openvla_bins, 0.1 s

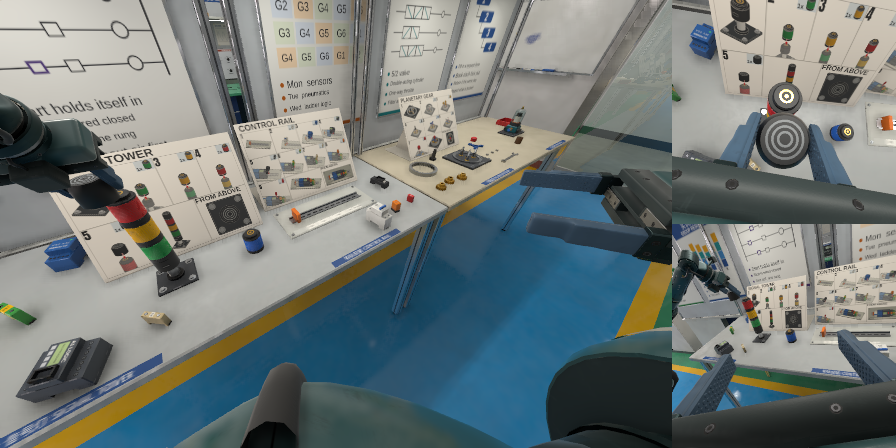R 239 -31 265, -86 -21 47, 50 -53 69, 110. L -393 -62 362, -28 27 92, 88 -30 36, 49. Base. Camera 490, 0 -77 -64

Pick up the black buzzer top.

128 128 128 128 128 128 255 128 128 129 128 128 128 90 128 128 128
